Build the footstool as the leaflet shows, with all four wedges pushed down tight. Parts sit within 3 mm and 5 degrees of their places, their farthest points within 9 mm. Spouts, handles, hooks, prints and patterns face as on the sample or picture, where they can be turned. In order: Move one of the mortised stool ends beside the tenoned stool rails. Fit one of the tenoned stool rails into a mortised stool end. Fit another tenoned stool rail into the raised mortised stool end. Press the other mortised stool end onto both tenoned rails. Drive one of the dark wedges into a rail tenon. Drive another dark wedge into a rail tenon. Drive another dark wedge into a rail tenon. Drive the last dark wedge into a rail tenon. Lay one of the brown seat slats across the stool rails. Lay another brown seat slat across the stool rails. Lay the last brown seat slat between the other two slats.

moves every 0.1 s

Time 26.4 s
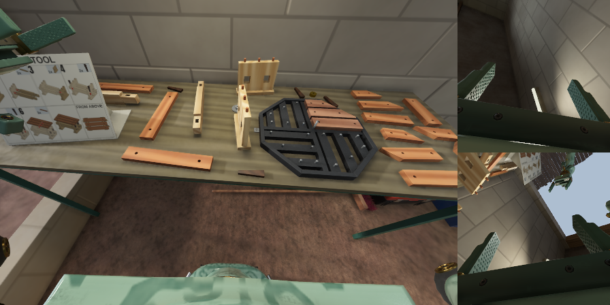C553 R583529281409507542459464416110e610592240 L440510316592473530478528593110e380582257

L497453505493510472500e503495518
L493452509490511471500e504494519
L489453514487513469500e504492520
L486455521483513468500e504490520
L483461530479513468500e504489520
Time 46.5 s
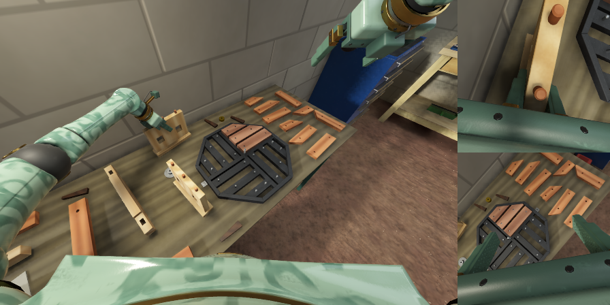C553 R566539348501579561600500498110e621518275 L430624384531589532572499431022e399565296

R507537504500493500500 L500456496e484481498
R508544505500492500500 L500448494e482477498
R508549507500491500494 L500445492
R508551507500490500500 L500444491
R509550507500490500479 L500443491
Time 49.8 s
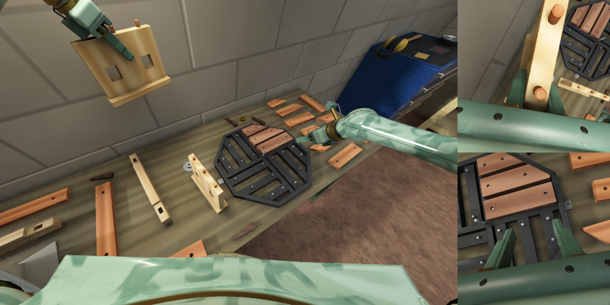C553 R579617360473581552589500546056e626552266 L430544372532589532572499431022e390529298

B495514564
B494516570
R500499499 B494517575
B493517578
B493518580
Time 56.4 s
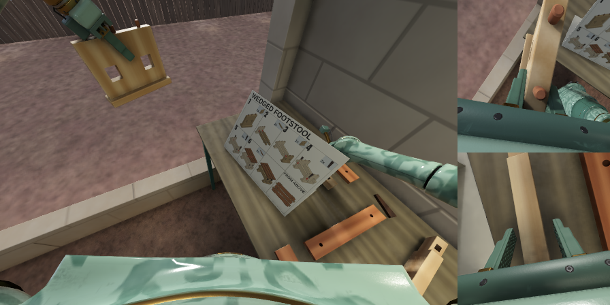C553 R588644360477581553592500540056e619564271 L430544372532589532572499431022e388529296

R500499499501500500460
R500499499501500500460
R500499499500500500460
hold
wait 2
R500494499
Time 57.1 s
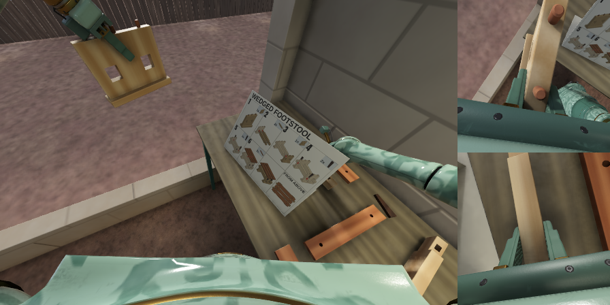C553 R588644360477581554592499540030e619564270 L430544372532589532572499431022e388529295

R500486499
R500473500
R501462499
R500454499
R500451499e511476495
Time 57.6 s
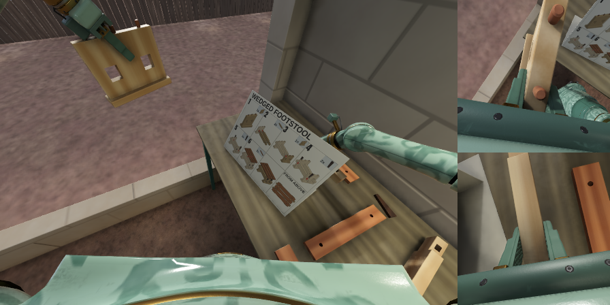C553 R588627360477581554592500540030e623557268 L430544372532589532572499431022e388529296

R500450499
R500450499
R500449500
R500450500
R500452500
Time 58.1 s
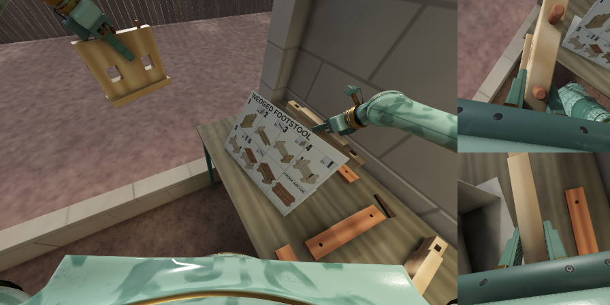C553 R588601361477581554592500540030e628547265 L430544372532589532572499431022e388529295

R500458499
R500469499
R500481499
R500490500
hold
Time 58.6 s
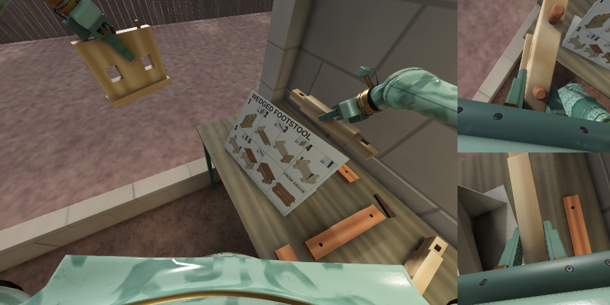C553 R588589361477581554592500540030e629542264 L430544372532589532572499431022e388529295

hold
hold
B500500498
B499500492
B497500483
B496501474
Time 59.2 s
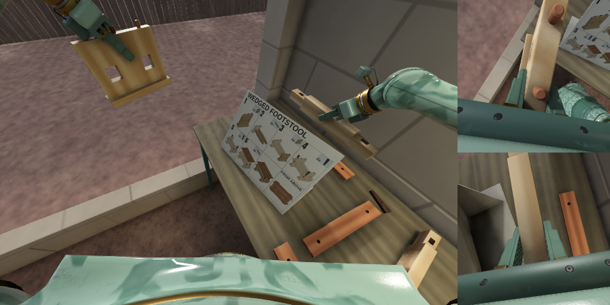C553 R588589361477581554592500540030e628542266 L430544372532589532572499431022e387529294

B495501465
B494501457
B492501449
B491502443
B491502437
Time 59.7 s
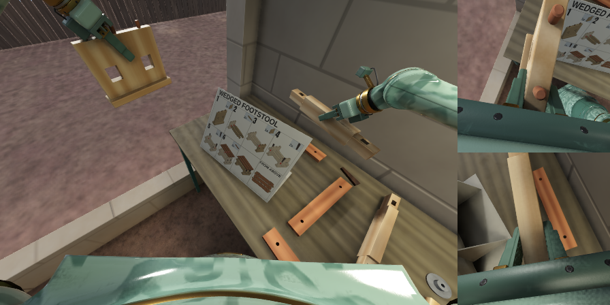C553 R588589361477581554592500540030e628542268 L430544372532589532572499431022e386529293

B490502431
B489502426
B489502424
B488502421
B488502419
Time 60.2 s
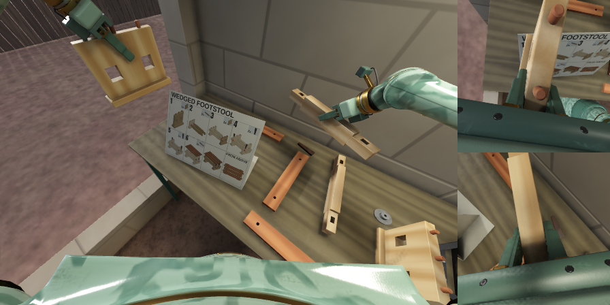C553 R588590361477581554592500540030e627542269 L430544372532589532572499431022e386529293

R500498498 B488502419
B488503420
B488503421
B489502422
B490502427
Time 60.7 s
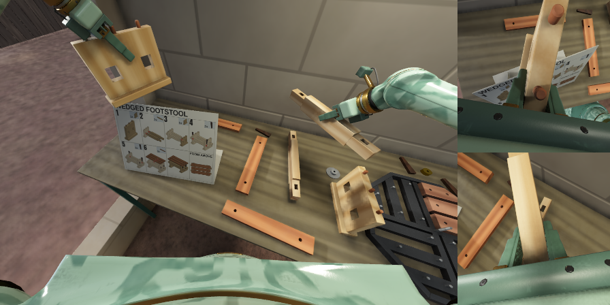C553 R588589361477581554592500540030e627542269 L430544372532589532572499431022e386529293

B490502432
B490502437
B491501443
B493501449
B494501457
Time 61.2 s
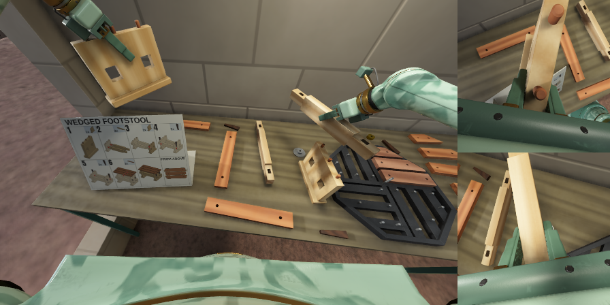C553 R588589361476581554592500540030e628542267 L430544372532589532572499431022e387529294

B495501465
B496501474
B497500483
B499500492
hold
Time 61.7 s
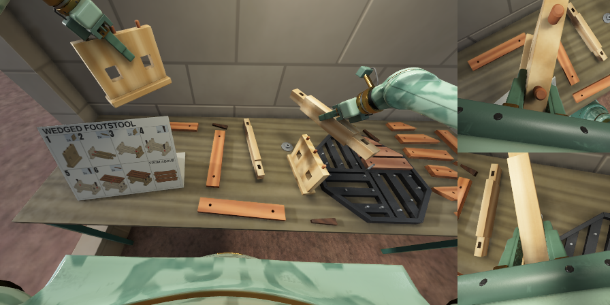C553 R588589361476581554592500540030e628542265 L430544372532589532572499431022e388529296

hold
hold
hold
hold
hold
hold
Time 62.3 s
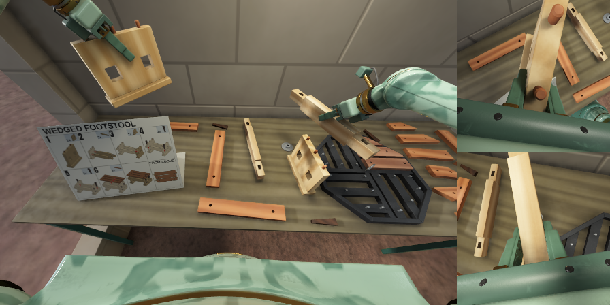C553 R588589361477581554592500540030e629542264 L430544372532589532572499431022e388529295

R495498496500498500500 L506498496500498500500
R489498492500495500500 L514497492500496500500
R479498486500490500500 L526497486500493500500
R470499481500486500500 L538496481501491500500
R463499477501483500500 L546497478500489500500
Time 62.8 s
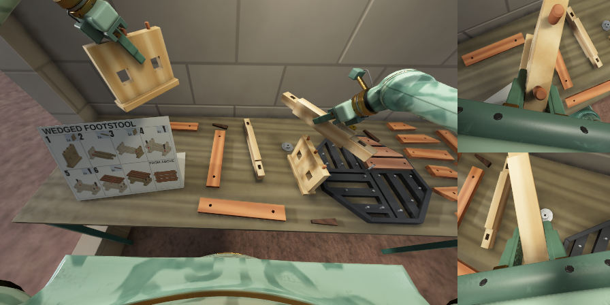C553 R579589356470581550585500552030e629543264 L441544367528589535579500439022e388528295

R460498475500482501500 L548497476500488500500
R459498474500481501500 L549498476500487500500
R459499474500481500500 L546501476500488499500
R459499474500481500500 L536511478500489499500
R459499474500481500500 L524523480500489500500
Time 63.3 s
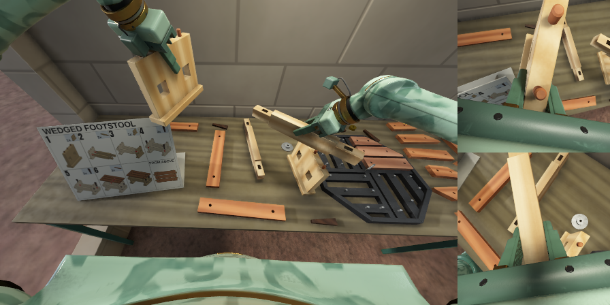C553 R556589343454581536562500579030e627544267 L464546355519589541591500459022e394522300

R458500474500481500500 L510537483500490500500
R460503475500481501500 L500546485499492500500
R462511476500482501500e489507515 L494550485499492500500
R464520477500483500500 L494551485499492500500
R466530477500484500500 L495552484499492500500
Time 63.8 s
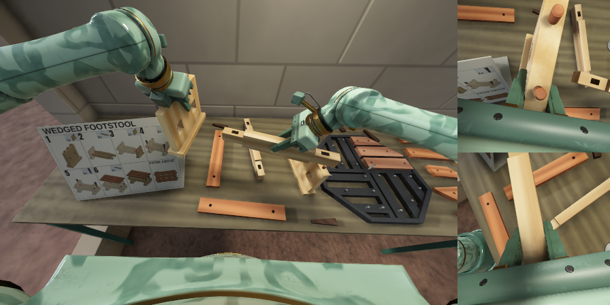C553 R534595331444581518531500595030e621548275 L466572347511589544597500475022e392533299

R468536478500485500500 L495552485500492500500
R469536480500486500500 L495551485500492500500
R469533482500488500500 L495551485499492500500
R472526487500491500500 L494548485499492500500
R477518492501495500500 L495543486499493500500
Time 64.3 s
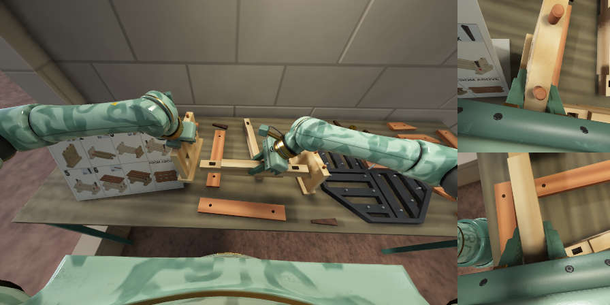C553 R517614321442581504507501600030e611560282 L463601340505589545600499491022e391547297

R484510496 L497531489499495500500
R491504498500499501500 L498517493500497501500
R496500499 L499506497
R500499500500500500500 L500501498500500500500
R501498500
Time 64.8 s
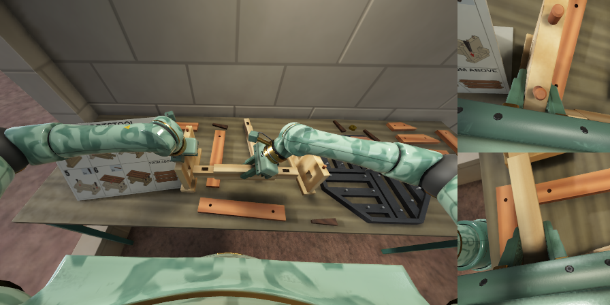C553 R512617321441581502504500600030e607563285 L462611337502589545600500496022e391553296

L500497499
hold
hold
R499499499
R497499499
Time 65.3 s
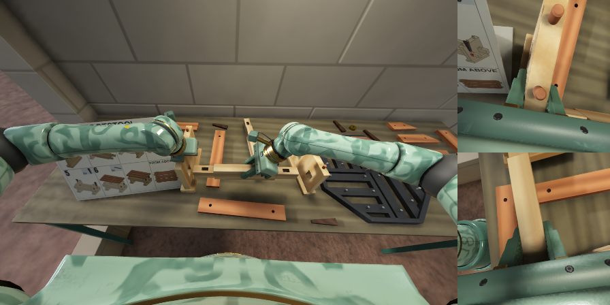C553 R512617321441581502504500600030e607563285 L462611337502589545600500496022e391553296

R495499500
R494498500501501500500
R493498500
R492499499
R492499499
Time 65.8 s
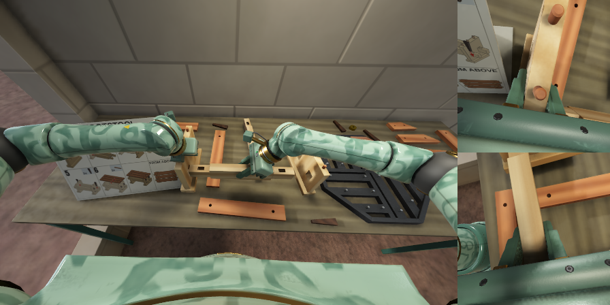C553 R508617321441581504505500600030e605564287 L462611337502589545600500496022e391553296

R491499500
R488499500
R484499499
R480499499500500501500 L502497498500499498500
R478499499
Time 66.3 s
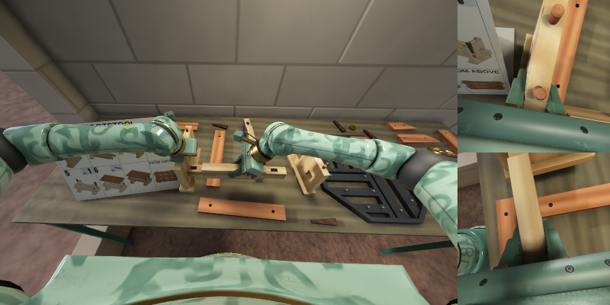C553 R501617322441581503505500600030e600565290 L461611337501589545600501495022e391553295

R479499499 L504497498500498497500
R481499499 L505497498
R484499498 L505497498499497497500
R487499498500500502500 L505497498499497496500
R488499499 L506497498500497495500
